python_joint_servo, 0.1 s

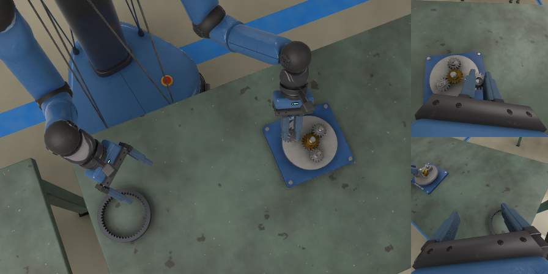R joints 2 8 139 24 -106 162, 506 -144 188, 60 37 -71, 52 -86 0, 94. L joints 17 17 113 28 -96 147, 604 264 120, 59 -31 -74, -47 -89 0, 21. Torso joints 588. Base. Camera 733 -98 1387, -19 13 -97, 53 85 1
right.servo_j([0.034, 0.146, 2.430, 0.415, -1.853, 2.836])
right.gripper.move(0.094)
left.servo_j([0.291, 0.289, 1.965, 0.489, -1.668, 2.564])
left.gripper.move(0.021)
torso.move(0.588)
base.move(0.000, 0.000, 0.000)

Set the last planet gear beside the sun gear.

right.servo_j([0.036, 0.145, 2.431, 0.416, -1.854, 2.835])
left.servo_j([0.324, 0.324, 1.900, 0.486, -1.641, 2.551])
left.gripper.move(0.000)
